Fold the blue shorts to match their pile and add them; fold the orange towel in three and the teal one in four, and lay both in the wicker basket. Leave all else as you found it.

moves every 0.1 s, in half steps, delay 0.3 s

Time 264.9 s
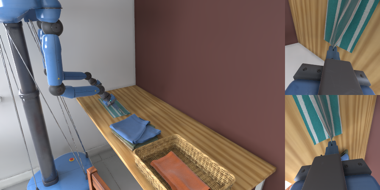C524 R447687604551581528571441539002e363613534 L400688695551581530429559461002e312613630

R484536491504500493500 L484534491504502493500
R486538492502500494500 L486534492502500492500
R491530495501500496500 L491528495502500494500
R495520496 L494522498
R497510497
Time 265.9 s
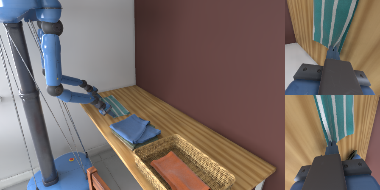C524 R441700601557576532566434536002e362612532 L395700692557576532434566464002e311613629

hold
hold
R502500499
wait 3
R502496501500500500510 L500498500500500500510
R501492502500500500514 L500494500500500500513
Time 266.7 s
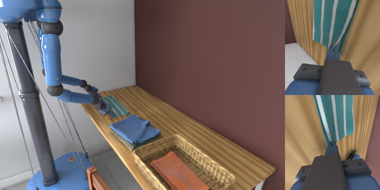C524 R441700600558575532566434536002e362612532 L395700692557576532434566464002e311613629

R502492501 L502492501
R500494500500500500521 L502492501500500500521
R500494500 L502492501
R500492500 L501492498500500500511
R497490497 L495492496
R490490493 L489490495
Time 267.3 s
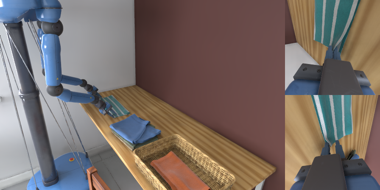C524 R442698601558575532566434536023e362612532 L395698692557576532434565464020e310613628

R486490492 L487488494
R487490494500500500503 L488490492
R488490492 L488490492
R486492492 L486492492
R485494494 L486494492
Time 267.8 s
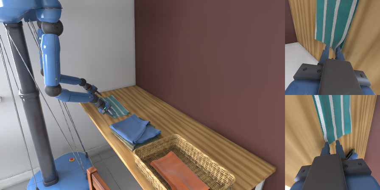C524 R439696600558575532566434536023e360612529 L393696691557576532434565464024e307612626

R486492492 L488494492500500500503
R491482493503504505500 L491484495496496501500
R499468498504508507503 L494474498489490503505
R501454496505512512500 L498462499483484508500
R502444494506516514500 L498454499478480510500
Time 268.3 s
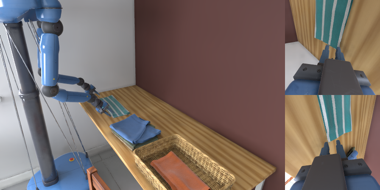C524 R436693597557576531567435536026e357611525 L390693689557576532434565463025e304611622

R504444495506518514500 L498456499477476508500
R504448495506518514503 L499462502479474507500
R505452495506516510500 L499466502483472508500
R507454496506516508500 L501468502486470506503
R507456496506516508500 L503468503486470506500
